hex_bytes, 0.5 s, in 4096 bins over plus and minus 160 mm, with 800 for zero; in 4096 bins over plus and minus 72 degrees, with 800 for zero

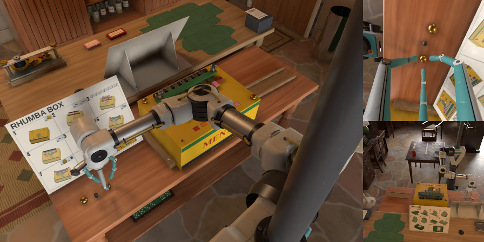R -277 955 531, 0 100 0, -37 0 93, 38, tips 0 -25 200, 22 13 199, -22 13 200. Base. Camera 1759, 0 76 66, 100 0 0

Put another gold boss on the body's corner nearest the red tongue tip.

7FA80F882800800800C86800800800800800800800800800800800800
